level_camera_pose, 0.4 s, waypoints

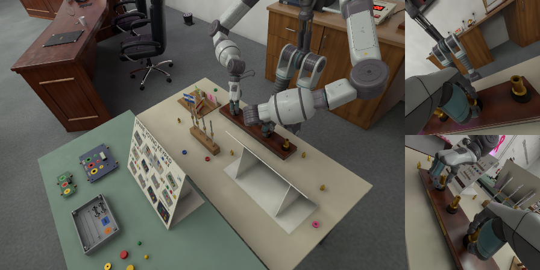R 67 960 1067, -2 100 -6, -32 -6 -95, 17, tips 17 38 152, 34 75 154, 10 76 154. L 216 958 864, 3 100 4, -62 5 -78, 17, tips 26 -39 152, 33 -77 154, 9 -75 152. Base. Camera 1017, -10 73 68, 99 14 0
R517740517498600494468494405017t500500500i500500500m500500500 L554739466503600504438505422017t500500500i500500500m500500500 B500500500

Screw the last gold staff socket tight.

R517740516497600495465494407002t510529490i498489496m499488494 L554740466503600505435506424002t495474490i498513495m500508496
